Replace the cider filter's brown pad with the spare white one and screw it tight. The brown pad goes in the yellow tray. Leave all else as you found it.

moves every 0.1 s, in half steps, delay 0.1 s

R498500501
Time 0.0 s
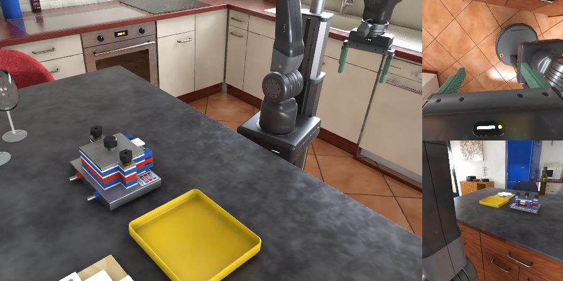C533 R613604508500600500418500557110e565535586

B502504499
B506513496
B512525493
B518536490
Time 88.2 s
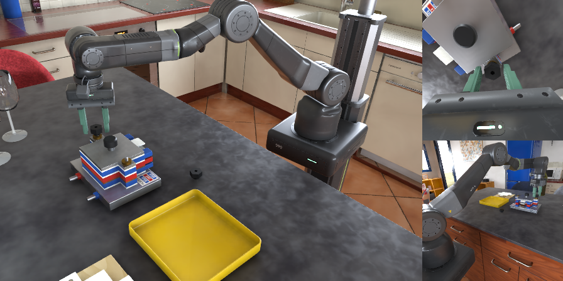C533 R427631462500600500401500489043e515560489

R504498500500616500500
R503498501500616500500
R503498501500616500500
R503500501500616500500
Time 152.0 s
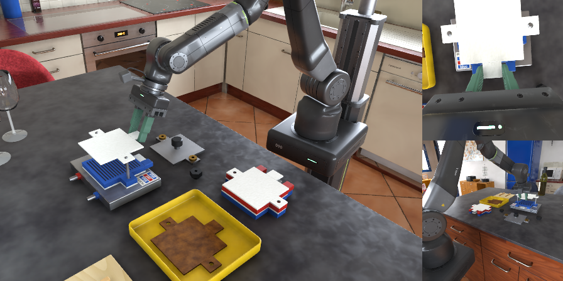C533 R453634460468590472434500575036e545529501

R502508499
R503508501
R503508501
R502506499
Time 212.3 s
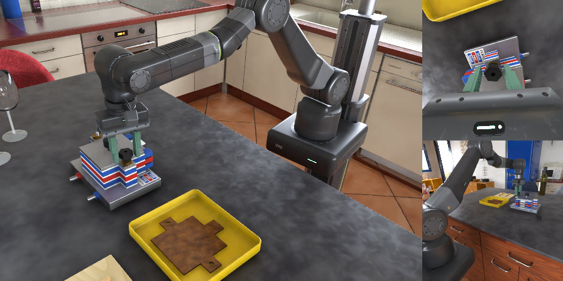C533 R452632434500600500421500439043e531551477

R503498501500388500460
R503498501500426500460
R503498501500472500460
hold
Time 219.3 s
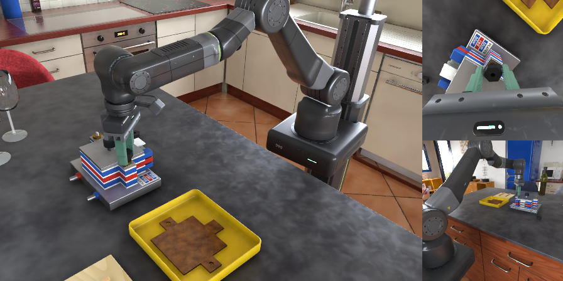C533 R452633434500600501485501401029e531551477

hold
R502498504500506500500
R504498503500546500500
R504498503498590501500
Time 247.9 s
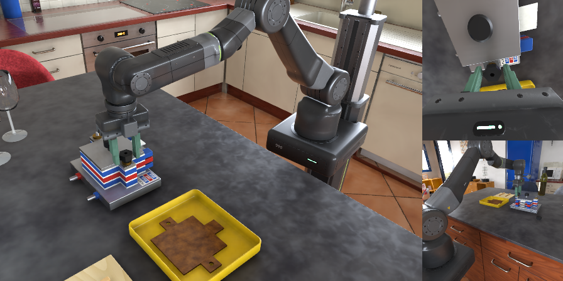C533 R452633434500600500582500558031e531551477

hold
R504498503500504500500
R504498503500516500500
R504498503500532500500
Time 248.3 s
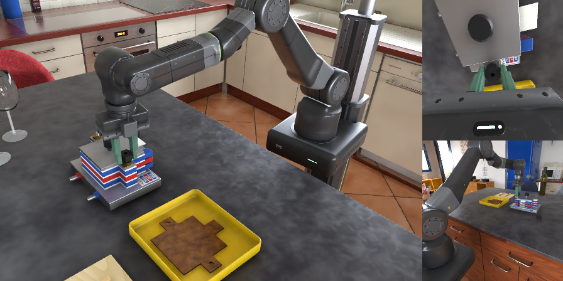C533 R452633434500600500582500557029e531551477

R504498503500540500500
R504498503500542500500
R504498503500542500500
R504498503500540500500
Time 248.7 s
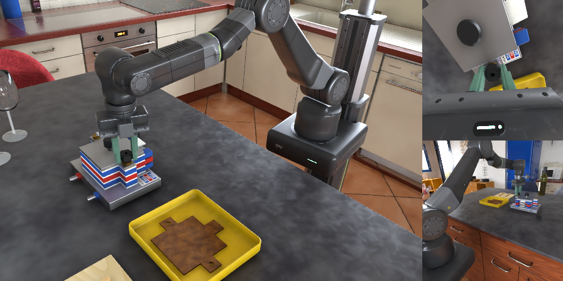C533 R452633434500600500594500534029e531551477

R504498503500528500500
hold
hold
hold
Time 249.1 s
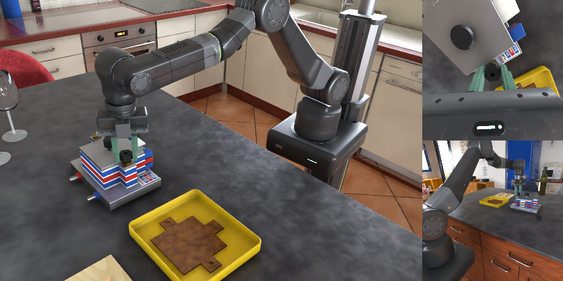C533 R452633434500600500597500522030e531551477

hold
hold
hold
hold
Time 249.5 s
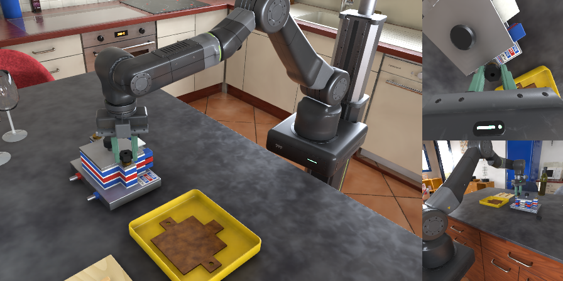C533 R452633434500600500598500522030e531551477

hold
R504498503500506500514
hold
hold
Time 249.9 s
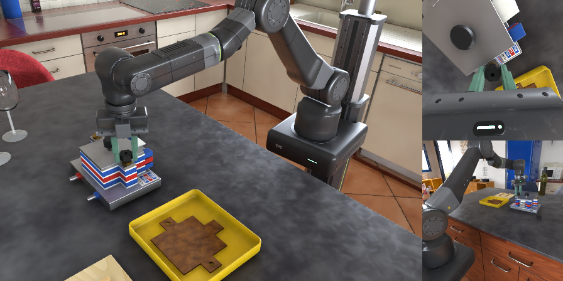C533 R452633434499600500598500522031e531551477

hold
hold
hold
R500496500
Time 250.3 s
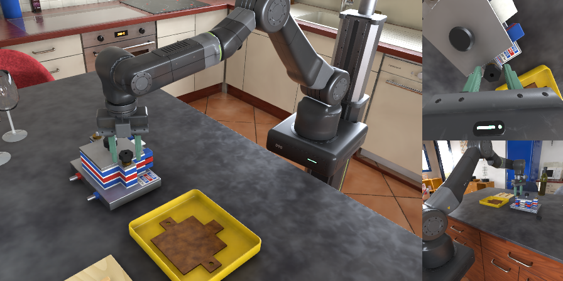C533 R452633434500600500598500520045e531551477

R501474502
R502450508500496500500
R498448538500476500500
R491464576500452500500
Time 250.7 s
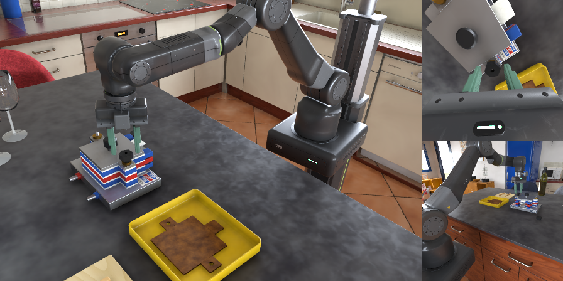C533 R452627435500600500597500523045e532549478

R488482598500438500500
R487492605500432500500
R488498607500430500500
R488498607500430500500
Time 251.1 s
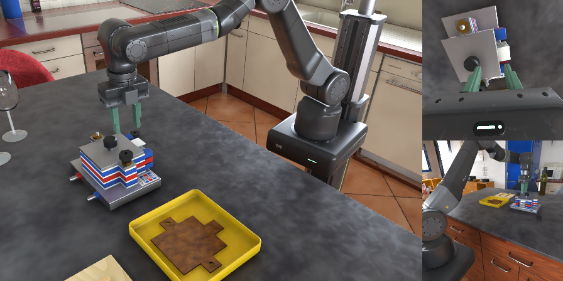C533 R449623457500600500577500564045e532542489

R490498606500432500500
R489500604502432499500
R488498607503430501500
R487500605501430502500
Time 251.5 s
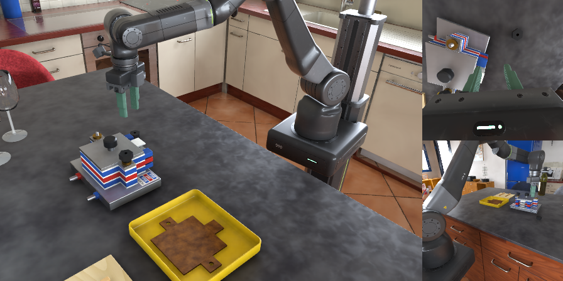C533 R446624480500600500535500594045e532537500

R490516594500438500500
R492540577502448499500
R496568546502468499500
R501588515
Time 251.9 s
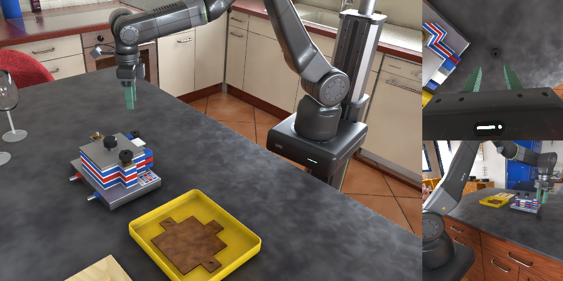C533 R443630498500600500493500600045e530536508

R504580500
R504560498
R503530501499500503500
R503508501
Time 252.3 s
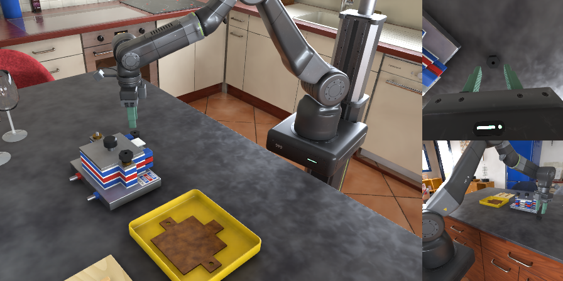C533 R443646499501600500491500600045e524541508

hold
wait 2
R503498501
R503506501
R504524503
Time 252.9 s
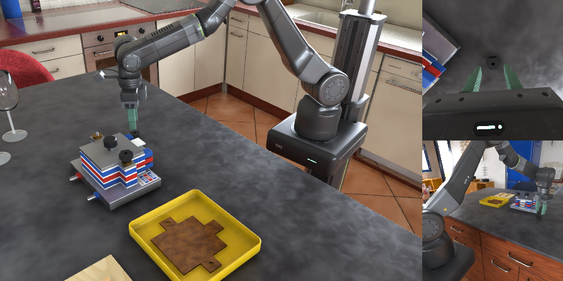C533 R443646499500600500491500600045e524541508

R504540503
R504546503
R503540501
R504530500
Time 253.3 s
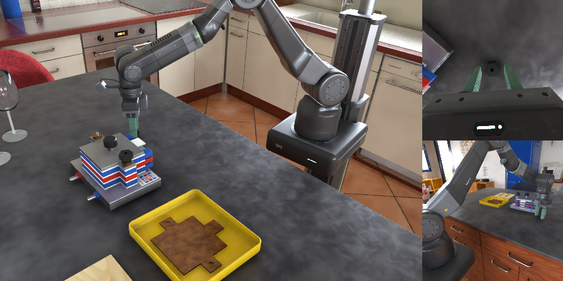C533 R443655500500600500491500600045e521544507

R504518500
R503506501
hold
R502498499500500500460
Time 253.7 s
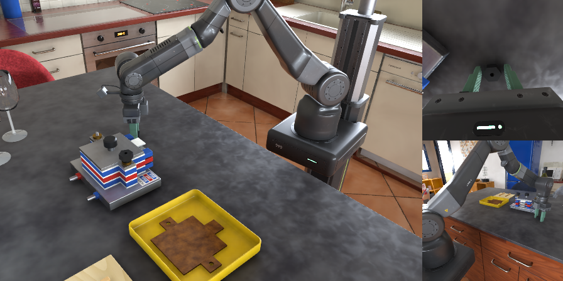C533 R444659500500600500491500600045e519546506

R502498499500500500460
R502498499500500500460
hold
R504498500500500500460
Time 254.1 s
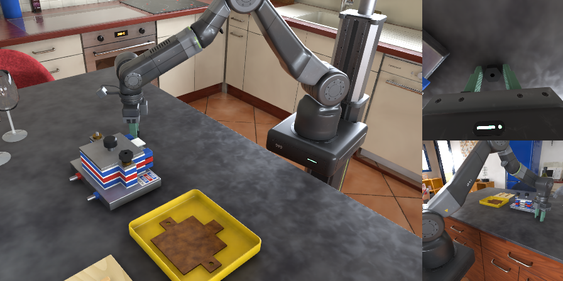C533 R443659499500600500491500600031e519546506

hold
R503498501
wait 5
R503478501
R503456501
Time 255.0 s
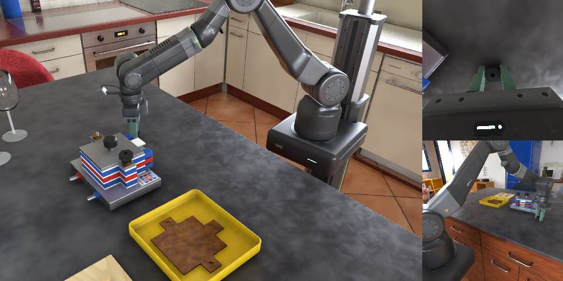C533 R444659499500600500491500600029e519546506

R504430500
R504414500
R502402499
R502400499500496500500
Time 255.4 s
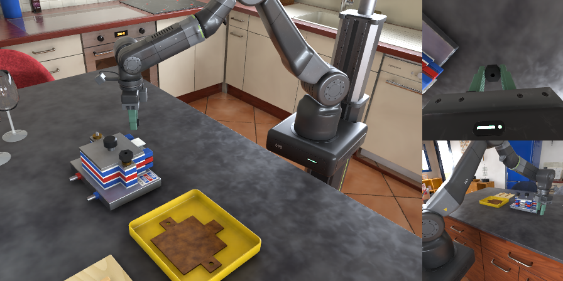C533 R444645499500600500491500600029e524541508

R500402496502484499500
R498412488502468499500
R491444475500440500500
R485478465500414500500
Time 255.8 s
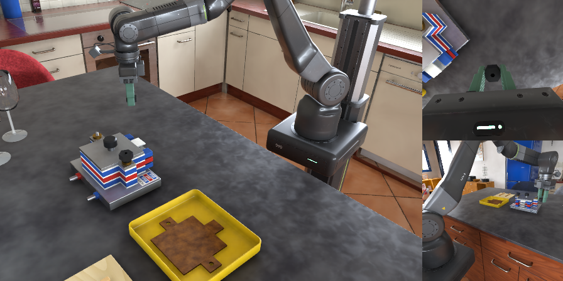C533 R443625498500600500478500598029e530536509

R485496460500402500500
R487498459500400500500
R488498461498400501500
R486498462498400501500
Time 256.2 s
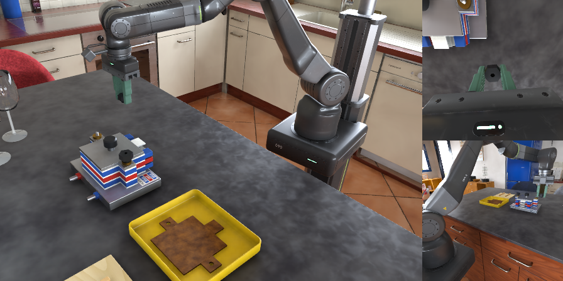C533 R439622490501600500421500561029e527539505

R485498460501400502500
R485498460501402502500
R485498460500402500500
R486498462500400500500
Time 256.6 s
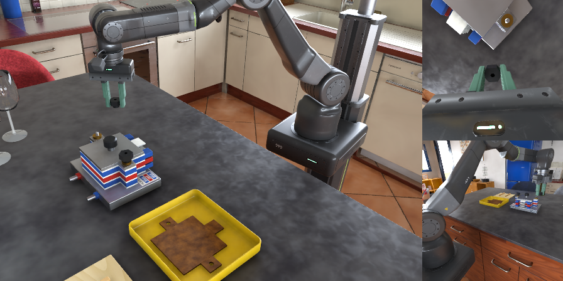C533 R435622481500600500400500491029e524544500

R486498462498400501500
R486498462498400501500
R485498460500400500500
R485498460501400502500
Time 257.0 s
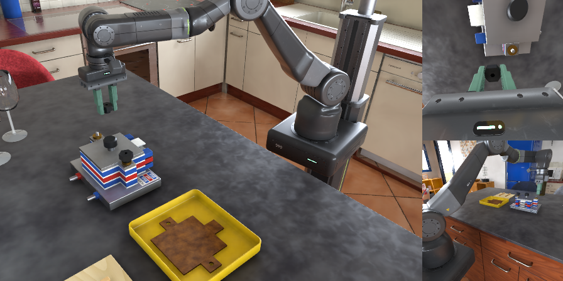C533 R431622473500600500433500426029e521549496

R486498462501402502500
R487500464500406500500
R490510469500424500500
R494522481498446501500
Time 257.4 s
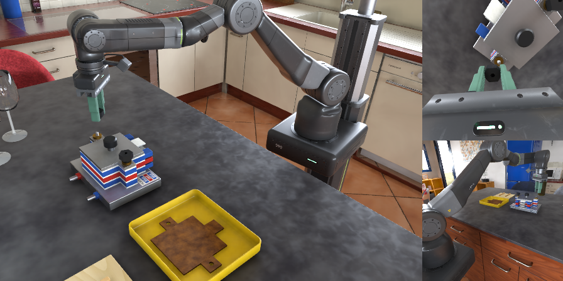C533 R428622465500600501500501400029e517557491

R500530491498472501500
R502530499500490500500
R503520501500498500500
hold
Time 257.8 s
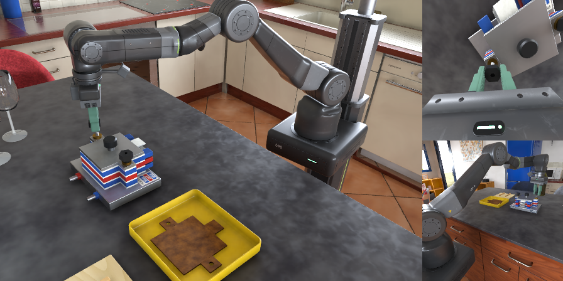C533 R426628462500600500526500403029e515560489

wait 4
R504498500
hold
hold
hold
R504502500
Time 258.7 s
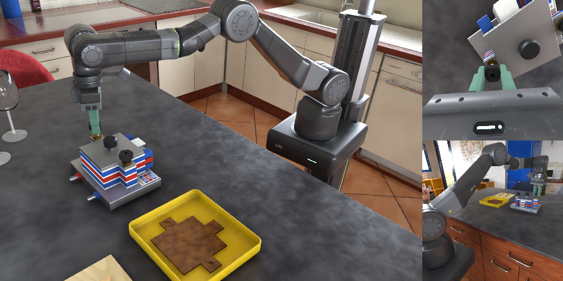C533 R426629462500600500526500403029e515560489

R506506499
R504508500
R504508500500508500500
R503506501500546500500
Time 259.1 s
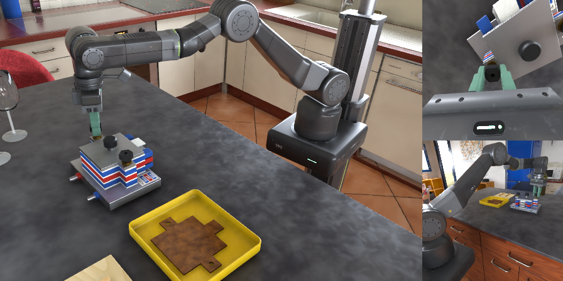C533 R427631462500600500525500403029e515560489

R502504499500588500500
R501500497500608500500
R502500499500612500500
R502500499500612500500
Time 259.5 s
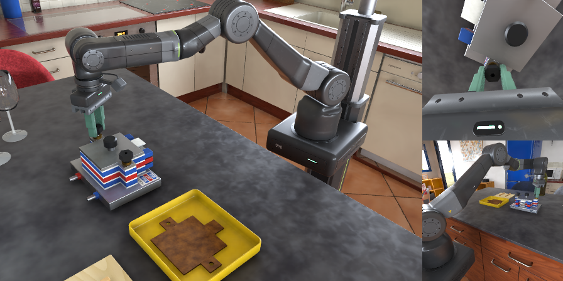C533 R427632462500600500462500408029e515561489

R502500499500612500500
R502500499500612500500
R502500499500612500500
R503500501500612500500
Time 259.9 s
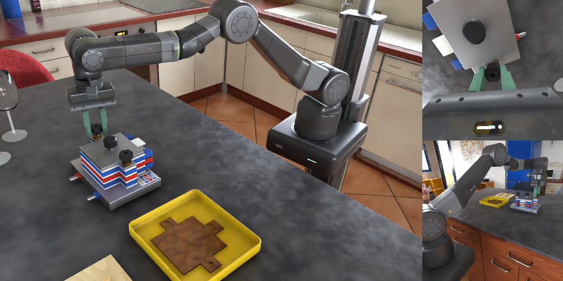C533 R427632461500600500406500467029e515561488

R503500501500612500500
R503500501500612500500
R503500501500612500500
R503500501500612500500
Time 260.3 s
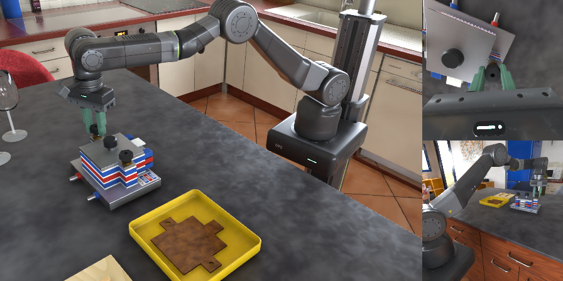C533 R426632461500600500412500548029e515561488

R503500501500612500500
R504500500500612500500
R504500500500612500500
R504500500500610500500
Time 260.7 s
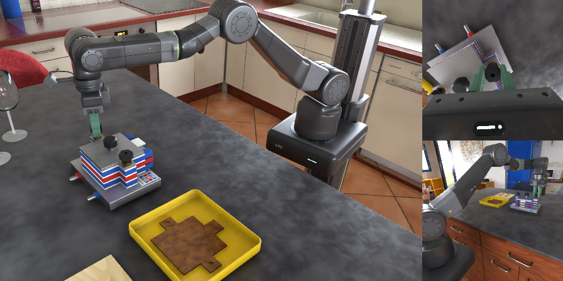C533 R426632462500600500477500597029e515561489

R504500500500610500500
R504500500500612500500
R504500500500612500500
R504498500500612500500
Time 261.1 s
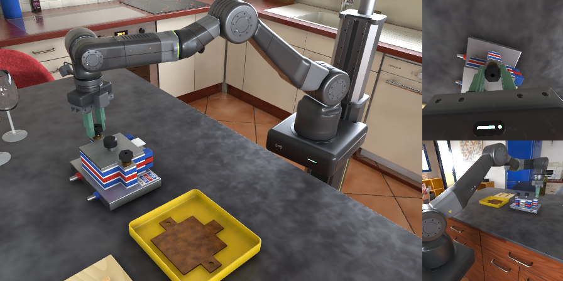C533 R426632462500600500557500583029e515561489

R506498499500612500500
R505496497500612500500
R505496497500612500500
R505494497500612500500
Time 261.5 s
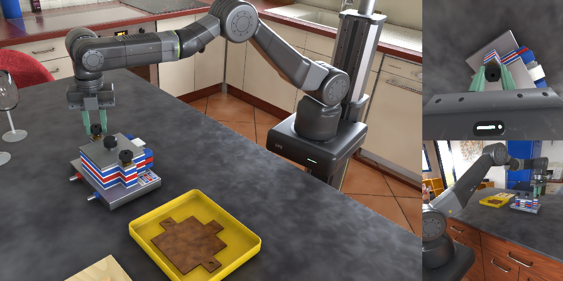C533 R427632462500600500599500513029e515561489

R504494498500610500500
R504492498500610500500
R504492498500604500500
R504492498498566501500
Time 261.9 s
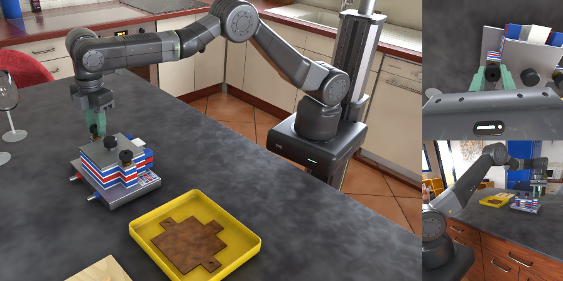C533 R427632462500600500577500436029e515560489

R504492498498524501500
hold
hold
hold
